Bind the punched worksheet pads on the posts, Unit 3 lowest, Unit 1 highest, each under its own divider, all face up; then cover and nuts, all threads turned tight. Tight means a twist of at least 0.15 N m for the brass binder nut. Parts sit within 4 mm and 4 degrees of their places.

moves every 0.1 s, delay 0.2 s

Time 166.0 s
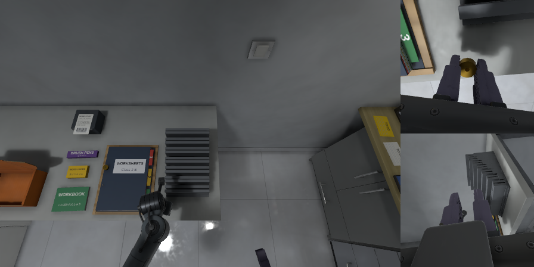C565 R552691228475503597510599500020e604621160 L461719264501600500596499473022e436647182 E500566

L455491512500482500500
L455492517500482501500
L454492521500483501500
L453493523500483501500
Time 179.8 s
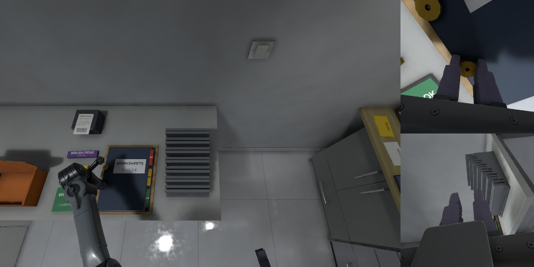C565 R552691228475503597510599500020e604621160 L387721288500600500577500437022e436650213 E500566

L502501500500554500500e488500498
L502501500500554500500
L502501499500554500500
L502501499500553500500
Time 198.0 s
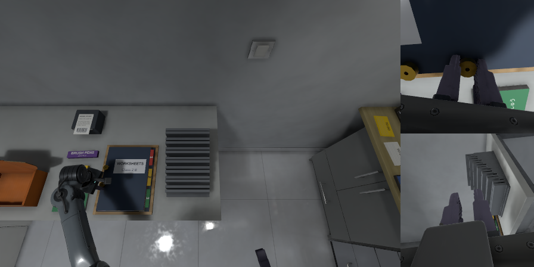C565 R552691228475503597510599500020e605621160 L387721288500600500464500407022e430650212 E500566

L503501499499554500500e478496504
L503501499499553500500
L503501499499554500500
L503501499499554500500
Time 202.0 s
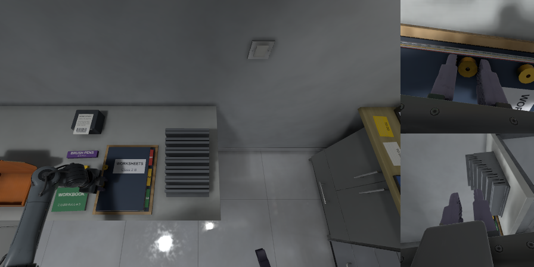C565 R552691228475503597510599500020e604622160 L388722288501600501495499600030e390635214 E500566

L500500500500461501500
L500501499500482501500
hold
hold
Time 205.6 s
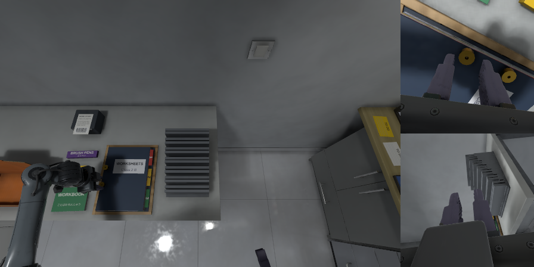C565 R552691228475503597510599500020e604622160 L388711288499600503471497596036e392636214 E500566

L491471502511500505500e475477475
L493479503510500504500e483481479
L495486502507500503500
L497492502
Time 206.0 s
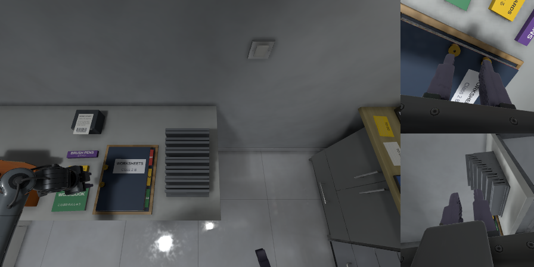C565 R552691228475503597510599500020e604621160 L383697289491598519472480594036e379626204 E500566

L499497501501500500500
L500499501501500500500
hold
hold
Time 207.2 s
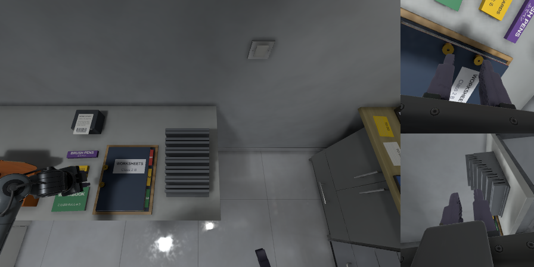C565 R552691228475503597510599500020e604622160 L382694290489597524473474593036e377624200 E500566

done
